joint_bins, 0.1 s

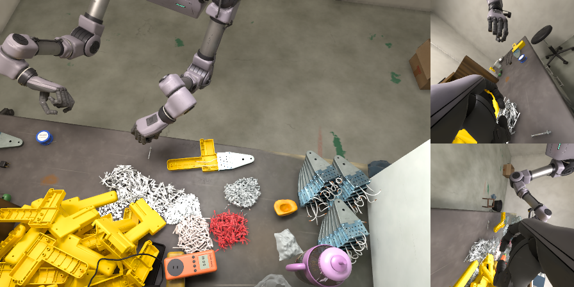R joints 45 7 91 70 -109 -119, 622 -132 208, 62 51 -59, -69 71 -12, 6, tips 15 31 108, 22 61 110, 5 43 74, -11 40 66, -27 38 60. L joints 22 -7 118 25 -95 -43, 552 144 129, 32 -7 -95, -58 77 -25, 4, tips 15 -33 108, 22 -60 110, 5 -44 74, -11 -40 66, -27 -38 60. Torso joints 343. Base. Camera 897 546 1132, -40 -15 -91, -42 91 3

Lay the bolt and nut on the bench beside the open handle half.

done
